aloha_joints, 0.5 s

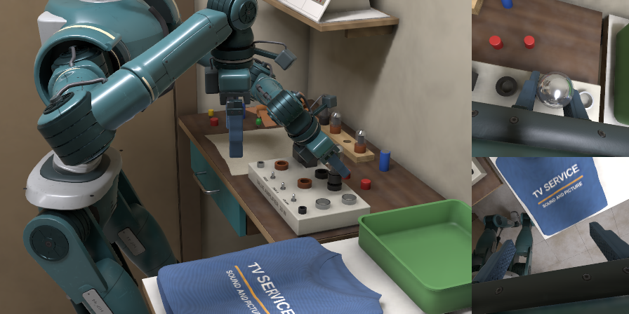R joints 103 77 -73 121 -70 113 -140, 330 -330 1119, 0 1 -100, 16 -99 -1, 110. L joints 57 12 -75 95 17 -105 92, 520 48 893, 58 29 -76, 43 -91 -1, 33. Torso joints 401. Base. Camera 457 -1409 1567, -10 91 -41, 99 11 -1
[1.000, 0.208, -1.306, 1.659, 0.304, -1.831, 1.609, 0.30, 1.803, 1.335, -1.278, 2.115, -1.230, 1.970, -2.446, 1.00, 0.401, 0.000, 0.000, 0.000]

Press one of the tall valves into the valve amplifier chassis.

[0.988, 0.207, -1.311, 1.646, 0.301, -1.815, 1.610, 0.00, 1.803, 1.333, -1.278, 2.111, -1.231, 1.970, -2.447, 1.00, 0.400, 0.000, 0.000, 0.000]
